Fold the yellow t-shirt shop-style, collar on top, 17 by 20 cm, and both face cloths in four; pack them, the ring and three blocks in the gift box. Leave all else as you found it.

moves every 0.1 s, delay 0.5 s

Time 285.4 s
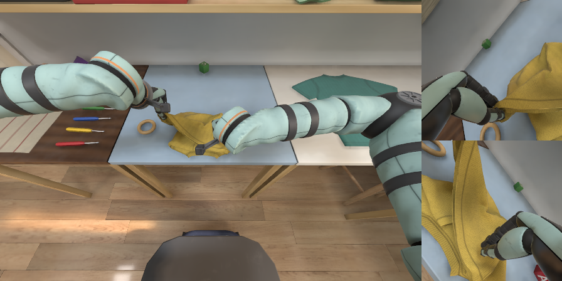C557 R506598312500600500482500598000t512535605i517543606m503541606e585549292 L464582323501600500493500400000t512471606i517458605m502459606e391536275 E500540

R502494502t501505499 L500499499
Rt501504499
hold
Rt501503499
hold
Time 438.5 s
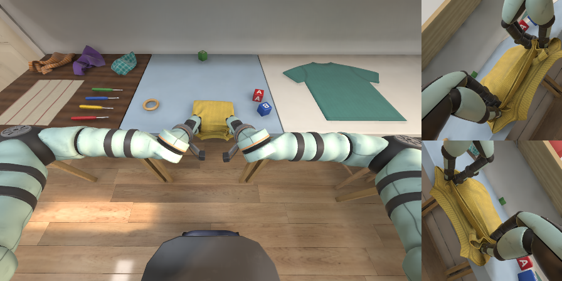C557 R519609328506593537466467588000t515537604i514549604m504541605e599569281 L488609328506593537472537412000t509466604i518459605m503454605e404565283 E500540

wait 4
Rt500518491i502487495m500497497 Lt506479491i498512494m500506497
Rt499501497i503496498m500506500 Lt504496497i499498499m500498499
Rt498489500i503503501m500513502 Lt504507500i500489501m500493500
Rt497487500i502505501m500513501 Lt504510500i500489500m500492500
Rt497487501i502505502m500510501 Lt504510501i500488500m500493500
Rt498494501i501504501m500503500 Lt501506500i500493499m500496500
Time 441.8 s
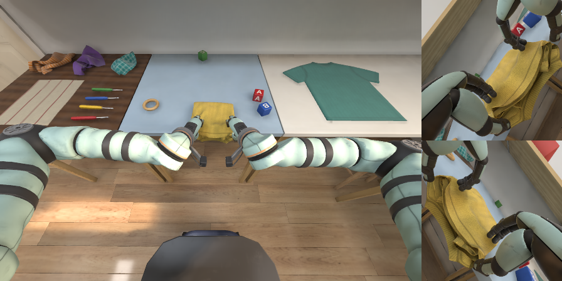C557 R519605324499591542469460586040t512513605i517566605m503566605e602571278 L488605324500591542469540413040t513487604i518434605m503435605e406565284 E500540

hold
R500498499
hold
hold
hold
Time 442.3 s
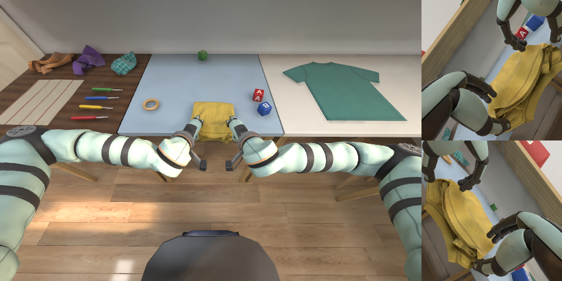C557 R519604323499588547469455584040t512513605i517566605m503566605e602572278 L488604323500589546469544416040t513487604i518434605m503435605e406566283 E500540

hold
R500498499
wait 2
R500498497502500500500t500498500i500502500m500502500 L500498497502499500500t500502500i500498500m500497500
R499498495504500500500t500492500i500507500m500507500 L500498494504499500500t500508500i500492500m500492500
R499500492506500499500t500487500i500513500m500513500 L500499492507500500500t500513500i500487500m500486500
R500500490508500499500t500487500i500513500m500513500 L500499491509500500500t500513500i500487500m500487500
R500499490510500500500 L500500490510500500500
R499500490511500500500 L500500490511500500500
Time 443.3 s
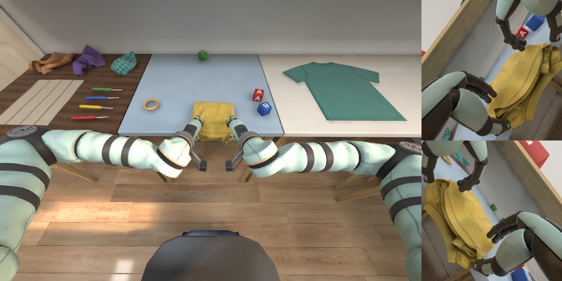C557 R519604323499588548469454583040t512513605i517566605m503566605e602572277 L488604322500588547470545416040t513487604i518434605m503434605e406567283 E500540

R499501491511500500500 L500500492511500500500e503511497
R499501493511500500500 L500501493511500500500e504509498
R500502495511500500500 L500502494511499500500e504509497
R500502496511500500500 L500502495511499500500e504509497
R500504495511500500500 L500504496511500500500
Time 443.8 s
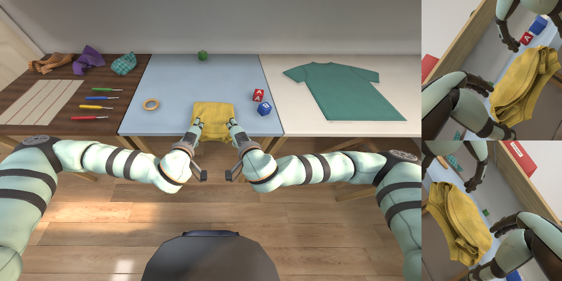C557 R519604319500579561468442575069t512499605i518580605m503580605e602578274 L488604318500579561470558425069t513501605i518420605m503420605e406574281 E500540

R500505496511500500500 L500506496511500501500
R500506498511500500500e496506499 L500506497511500501500
R500507498511500500500 L500507497510500500500
R499507497511500500500 L500507497510500500500
R500506498510500500500 L500506498511500500500
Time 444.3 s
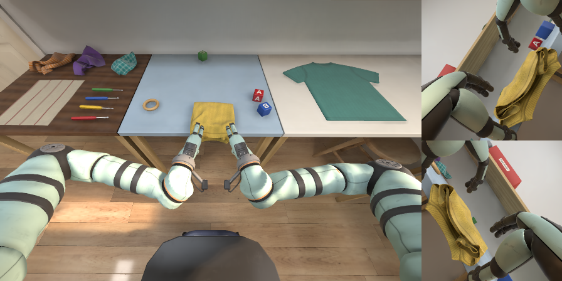C557 R519606317499565576468428562070t512498605i518581605m503580605e601584272 L488606316499565576470573438070t513502604i518419605m503419605e408579279 E500540

R500505502510500500500 L500505502511500500500
R500505506511500500500 L500505507511500500500
R500504510510500500500 L500504510509500500500
R500502512507500500500e494499505 L499502512507500500500e506497505
R500500512504500500500e495496507 L499499512504500500500
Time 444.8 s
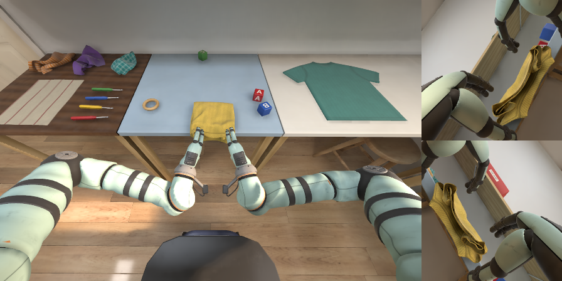C557 R519609316499548588469417546070t512498605i518581605m503580605e599588270 L488609316499548588470583454070t513502604i518419605m503419605e410585277 E500540

R500498511 L500498511
R500497509 L500498509
R500498506 L500498506
L500498503
R500498500
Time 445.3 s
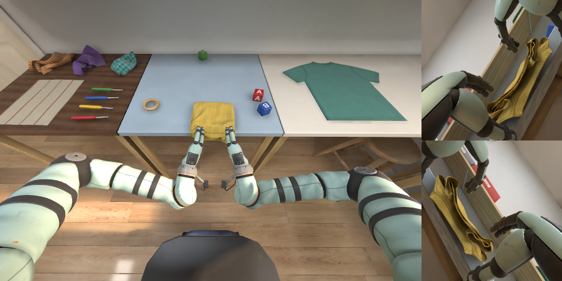C557 R519611321499535594469411533070t512498605i518581605m503580605e597590270 L488611321499534594470589467070t513502604i518419605m503419605e413586278 E500540

hold
hold
Rt501502500i500498500m500498500 Lt500497500i500504500m500503500
Rt501505500i500496500m500495500 L499498499t500495500i500506500m500505500
R500498500i500496500 L499497499501501500500t500495500m500505500
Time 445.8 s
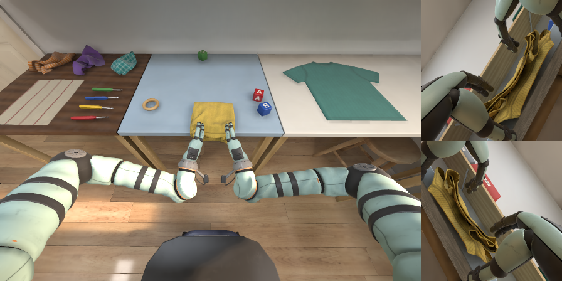C557 R519611325499534594469411532070t512498605i518581605m503580605e596588272 L488611325499534594470589467070t513502604i518419605m503419605e414584279 E500540

R500497500t500504500i500496500m500495500 L500497500t500495500i500506500m500505500
R500497500t500504500i500496500m500495500 L500497500500500500500t500495500i500506500m500505500
R500497500t500504500i500496500m500495500 L500497500t500495500i500506500m500505500
R499497501t500504500i500496500m500495500 Lt500495500i500506500m500505500
R499497501t500504500i500496500m500495500 L500497500t500496500i500505500m500505500
R500497500t500504500i500495500m500495500 Lt500496500i500505500m500505500
Rt500504500i500495500m500495500 L500497500500501500500t500496500i500505500m500505500
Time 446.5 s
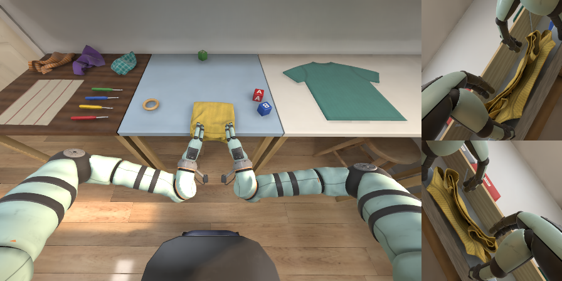C557 R519610325499534594469411532060t513503605i517576605m503575605e596588272 L488610325499534594469590468058t513496605i518427605m503425605e413584279 E500540

R500497500t500504500i500495500m500495500 Lt500496500i500505500m500505500
Rt500504500i500495500m500495500 L500498500t500496500i500505500m500505500
Rt500504500i500495500m500495500 Lt500496500i500505500m500505500
Rt500504500i500495500m500494500 Lt500496500i500505500m500505500
Rt500504500i500495500m500494500 Lt500496500i500505500m500505500
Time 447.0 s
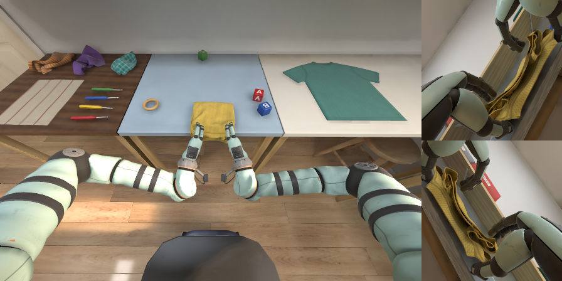C557 R519610326499534594469411532047t513509605i517570605m503568606e596587272 L488610325499534594469589467044t513490605i518435605m503432605e413583280 E500540

Rt500504500i500495500m500494500 Lt500495500i500505500m500505500
Rt500504500i500495500m500494500 Lt500495500i500505500m500505500
Rt500505500i500494500m500494500 Lt500495500i500505500m500505500
Rt500505500i500494500m500494500 Lt500495500i500505500m500505500
Rt500505500i500494500m500494500 Lt500495500i500505500m500505500
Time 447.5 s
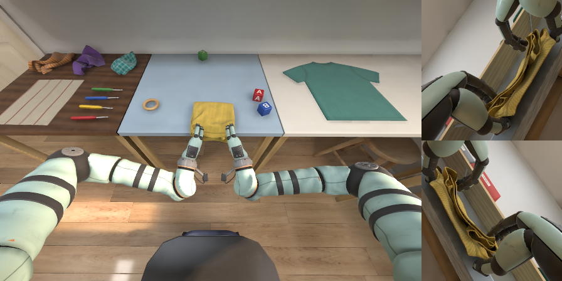C557 R519609326499534594469411532034t513514605i517562605m503560606e596587273 L488610326500534594469589468031t513485605i518442605m503440605e413583280 E500540

Rt500505500i500494500m500494500 Lt500495500i500505500m500505500
Rt500505500i500494500m500494500 Lt500495500i500505500m500505500
Rt500505500i500494500m500494500 Lt500495500i500505500m500505500
Rt500506500i500494500m500494500 Lt500495500i500506500m500505500
Rt500506500i500493500m500494500 Lt500494500i500506499m500505500
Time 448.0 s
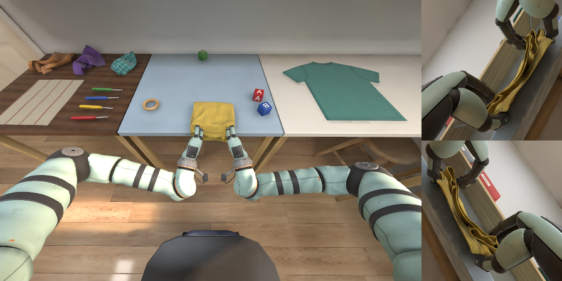C557 R519609326499534594469411532020t513520605i517554606m504551606e596587273 L488610326500534594469589468017t513478605i518449605m503447605e413583280 E500540

Rt500506500i500493499m500494499 Lt500493500i500507499m500506500
Rt500508500i500492498 Lt500492499m500506499
Rt500509498m500495498 Lt500496499i499503499m500507499
Rt502521492i499486494m501491495 Lt501483495i498510496m501506497
Rt503532486i497479490m502488493 Lt502472489i497516493m501509495
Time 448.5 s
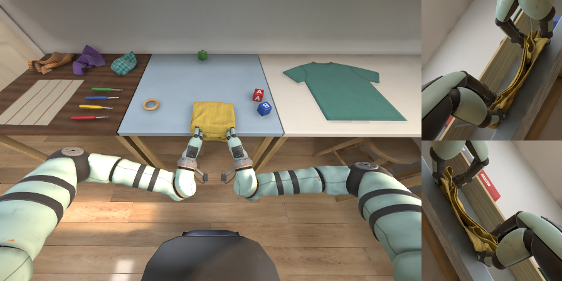C557 R519609326499534594469411532006t513526605i517547606m503543606e596587273 L488609326500534594469589468006t513473605i518455606m503454606e413583280 E500540

Rt504534483i496477488m502487492 Lt503464483i497521489m502511493
Rt503534484i494479489
Li496521489
hold
Lt503466484
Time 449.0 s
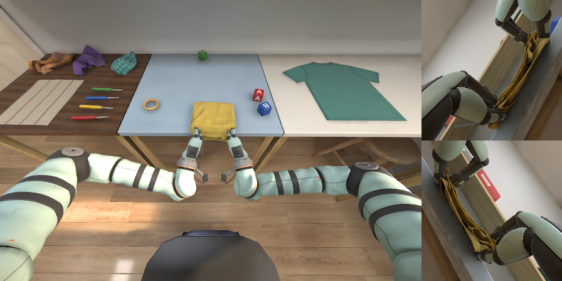C557 R519609326499534594469411532003t513527606i521543606m503541607e596587273 L488609326500534594469589468002t513473606i518458605m503458607e413583280 E500540

hold
R500498499 L500498499
R500494501498500500500 L500493501498499500500
R500489503496500500500 L500488503496499500500
R500483504493500500500 L500483505493500500500
R501479505491500500500e506481508 L499479506490500500500e494479508
R500477506489500500500e505479509 L499477507489499500500e495476509
R500478507488500500500e505480508 L500478507488500500500
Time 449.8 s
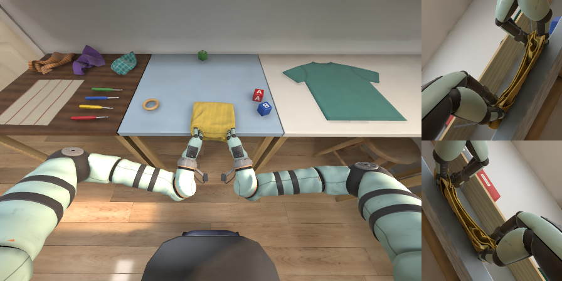C557 R519609326499535594469411533002t513528606i518543606m503541607e597587273 L488609326500534594469589467001t513471606i518457606m501458606e413582280 E500540

R500479507487500500500e504480508 L500479507488500500500
R500479508488500500500e503479508 L500479507488500500500
R499479508488500500500e502479508 L500479507487500500500
R500479507487500500500e501478508 L500479507487500500500
R500480507487500500500i497479489e501478507 L499480507488500500500
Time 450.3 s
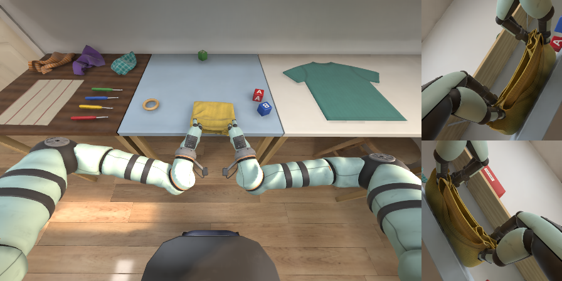C557 R519601329499548588469416545002t512528606i518542606m503541607e599580276 L487601329499548588470584454001t513471606i518457606m501458606e410574283 E500540

R500480508488500500500e500477507 L500480508488500500500
R500480508488500500500e499476507 L500480508487500500500
R500481507487500500500e499476506 L500481508487500500500
R500480507487500500500 L499480508488500500500
R500480507488500500500 L500480507488500500500
